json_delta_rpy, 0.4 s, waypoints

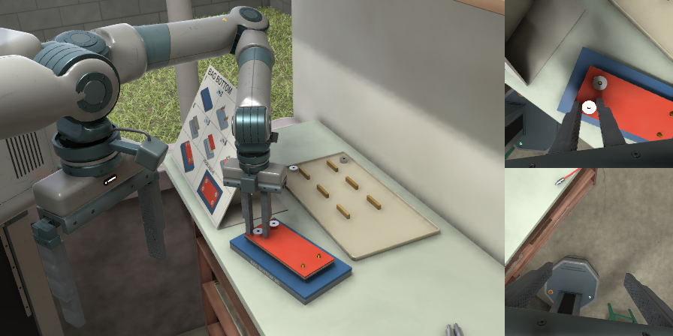R 512 -102 352, 0 0 -100, 0 -100 0, 128. L 369 395 60, 0 0 -100, 97 26 0, 27. Camera 969 -434 809, -51 70 -50, 82 56 -5

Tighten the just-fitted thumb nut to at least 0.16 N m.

{"right": {"position": {"x": -0.1, "y": 0.0, "z": 0.1}}, "left": {"position": {"x": 0.3, "y": 0.1, "z": -0.2}, "rotation": {"roll": -0.1, "pitch": 0.1, "yaw": -37.5}, "grip": 0.00}}
